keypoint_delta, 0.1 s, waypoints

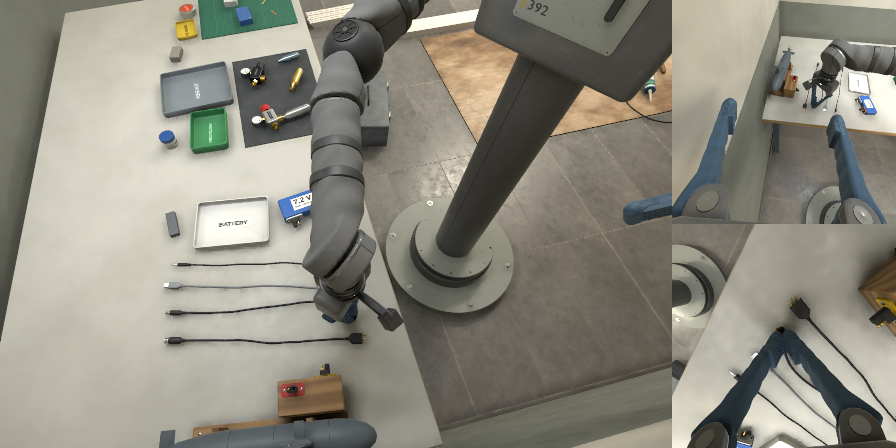R 0 689 190, 4 100 -3, -53 -1 -85, 0. L 327 343 135, -82 51 -27, -25 11 96, 124. Camera 713, -3 88 48, 100 3 0

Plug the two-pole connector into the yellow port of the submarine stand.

R500511503510501514492501488 L500500500
